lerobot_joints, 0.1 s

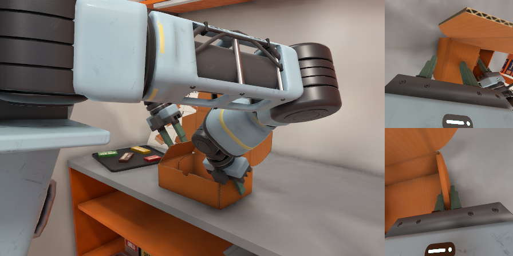R joints 106 20 -113 94 43 -61 91, 584 -71 32, 58 3 -82, 7 -100 1, 9. L joints 121 42 -116 96 97 -41 57, 574 166 116, 27 -39 -88, 6 -91 42, 56. Torso joints 444. Base. Camera -49 -559 361, 67 71 -20, 73 -69 -1
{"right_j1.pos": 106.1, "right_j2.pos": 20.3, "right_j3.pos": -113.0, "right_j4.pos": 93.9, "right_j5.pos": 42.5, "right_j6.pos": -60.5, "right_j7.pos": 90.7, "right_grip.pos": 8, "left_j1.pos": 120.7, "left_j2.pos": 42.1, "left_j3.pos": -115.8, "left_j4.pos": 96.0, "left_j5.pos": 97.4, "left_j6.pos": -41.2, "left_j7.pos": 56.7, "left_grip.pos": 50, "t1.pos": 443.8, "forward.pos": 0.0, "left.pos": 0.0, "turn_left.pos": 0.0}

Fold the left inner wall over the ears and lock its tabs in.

{"right_j1.pos": 106.3, "right_j2.pos": 20.1, "right_j3.pos": -112.9, "right_j4.pos": 93.8, "right_j5.pos": 42.8, "right_j6.pos": -61.0, "right_j7.pos": 90.8, "right_grip.pos": 0, "left_j1.pos": 121.7, "left_j2.pos": 41.3, "left_j3.pos": -117.4, "left_j4.pos": 97.0, "left_j5.pos": 95.6, "left_j6.pos": -40.1, "left_j7.pos": 59.3, "left_grip.pos": 51, "t1.pos": 443.2, "forward.pos": 0.0, "left.pos": 0.0, "turn_left.pos": 0.0}
